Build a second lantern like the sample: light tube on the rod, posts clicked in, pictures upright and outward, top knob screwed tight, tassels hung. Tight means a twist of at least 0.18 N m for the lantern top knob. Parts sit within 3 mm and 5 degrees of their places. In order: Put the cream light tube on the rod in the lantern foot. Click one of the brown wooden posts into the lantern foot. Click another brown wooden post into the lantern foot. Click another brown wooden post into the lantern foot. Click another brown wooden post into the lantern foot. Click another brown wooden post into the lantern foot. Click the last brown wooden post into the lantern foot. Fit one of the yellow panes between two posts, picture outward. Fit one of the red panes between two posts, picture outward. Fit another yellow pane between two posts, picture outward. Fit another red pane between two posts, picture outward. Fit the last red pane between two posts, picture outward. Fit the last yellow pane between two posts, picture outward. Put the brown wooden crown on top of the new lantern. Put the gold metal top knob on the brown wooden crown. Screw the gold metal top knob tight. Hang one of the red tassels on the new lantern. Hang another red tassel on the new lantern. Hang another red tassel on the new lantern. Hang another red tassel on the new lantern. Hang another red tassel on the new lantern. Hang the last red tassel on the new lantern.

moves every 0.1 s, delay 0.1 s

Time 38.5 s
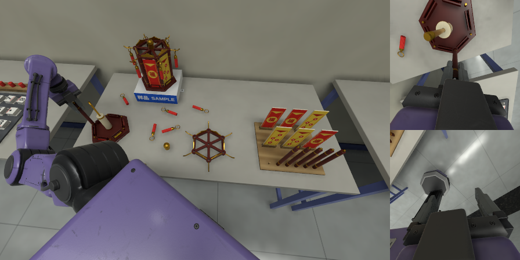C557 R627594224500600500580500440094e609579152 L371645366501600500440500420015e392607287 E537557

L500500500500500501519
hold
hold
hold
L500499499
L500489500
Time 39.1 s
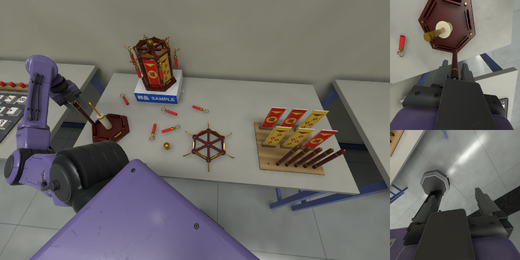C557 R627594224500600500580500440094e609579152 L371645367500600500440500420034e392607287 E537557

L500477500e496492502
L501466500e494486503
L501462499
L505465499
L511473497
